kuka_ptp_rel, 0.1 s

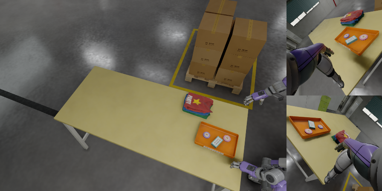R joints 100 93 -77 129 76 -51 22, 421 -307 173, 0 0 -100, 94 34 0, 96, tips 15 -12 123, 21 106 124, 4 106 125, -13 107 122. L joints 72 77 -43 129 66 -65 31, 453 249 173, 0 0 -100, -94 34 0, 96, tips 15 12 123, 22 -106 124, 3 -106 125, -12 -107 122. Torso joints 421. Base. Camera 853 757 1432, 27 -53 -80, -92 -38 -5

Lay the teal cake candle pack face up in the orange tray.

END
